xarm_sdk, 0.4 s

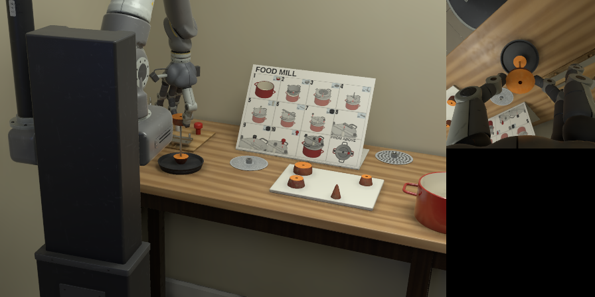R 534 22 169, 1 1 -100, 67 75 2, 50, tips 0 -39 176, 30 101 174, 0 35 178, -30 100 175. Base. Camera -1211 -611 791, 90 25 -36, 28 -96 2
arm.set_servo_cartesian([533.9, 21.8, 169.3, 178.9, 0.0, 138.2])
arm.set_gripper_position(282)
arm.move_thumb(0.0, -39.1, 175.8)
arm.move_index(30.3, 101.4, 174.3)
arm.move_middle(0.0, 34.7, 177.9)
arm.move_ring(-30.3, 99.7, 174.8)
base.move(0.0, 0.0, 0.0)

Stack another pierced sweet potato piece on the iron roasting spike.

arm.set_servo_cartesian([533.7, 21.9, 117.0, 178.8, 0.1, 138.2])
arm.set_gripper_position(198)
arm.move_thumb(0.0, -30.4, 174.0)
arm.move_index(30.3, 107.2, 169.8)
arm.move_middle(0.0, 22.1, 175.2)
arm.move_ring(-30.3, 99.4, 174.9)
